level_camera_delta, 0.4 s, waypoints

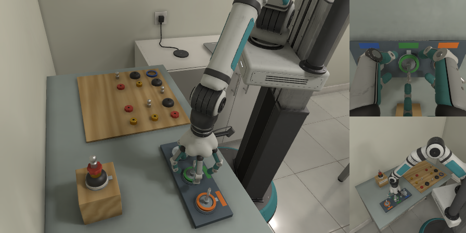R 109 606 501, 0 100 0, -56 0 -83, 82, tips 0 -47 147, 47 -15 146, 30 41 146, -29 40 146, -46 -15 146. Base. Camera 668, 5 64 77, 100 -8 0

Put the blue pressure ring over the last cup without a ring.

R495436519500500500501t500498500i500500500m498498500r499500500l499500500 B500500500
